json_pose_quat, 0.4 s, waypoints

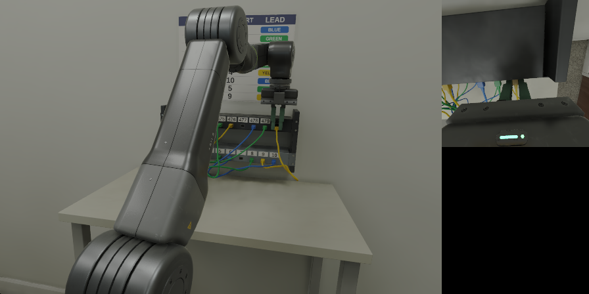R 707 49 1021, 8 3 -100, 34 -94 0, 12. Base. Camera -144 -244 1144, 84 50 -22, 51 -86 3
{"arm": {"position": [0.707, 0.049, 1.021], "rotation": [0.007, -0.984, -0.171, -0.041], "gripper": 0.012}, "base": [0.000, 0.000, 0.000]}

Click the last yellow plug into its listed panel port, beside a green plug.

{"arm": {"position": [0.716, 0.053, 1.022], "rotation": [0.008, -0.984, -0.172, -0.049], "gripper": 0.000}}
